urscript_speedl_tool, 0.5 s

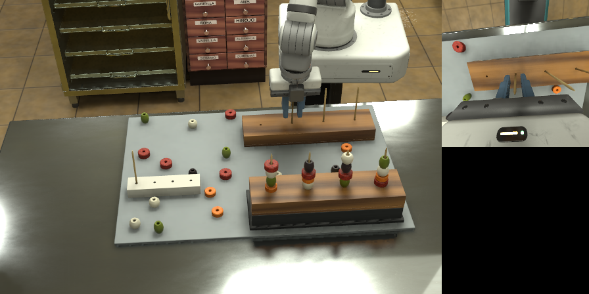R 131 950 1218, -1 99 14, 100 0 3, 22. Camera 1930, -3 65 76, 100 4 0

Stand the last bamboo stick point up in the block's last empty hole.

speedl(in_tool([0.013, -0.016, -0.155, 0.00, 0.00, 0.00]), a=5)
rq_move(204)
